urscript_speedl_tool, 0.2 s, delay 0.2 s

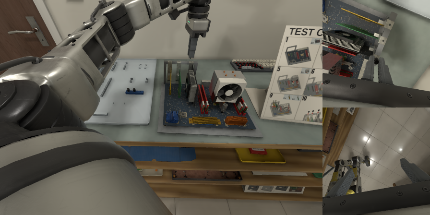R 515 102 -196, 0 100 0, 69 0 -72, 110. L 118 218 526, -1 100 0, -7 0 100, 11. Base. Head 46 45. Camera 374, 0 70 71, 100 0 0

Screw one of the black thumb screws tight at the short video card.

speedl(in_tool([0.000, 0.000, 0.000, 0.00, 0.00, 0.00]), a=5) # right
rq_move(0) # right
speedl(in_tool([-0.001, 0.001, 0.003, 0.00, 0.00, 0.00]), a=5) # left
rq_move(237) # left
set_base([0.000, 0.000, 0.00])
set_head([0.00, 0.00])
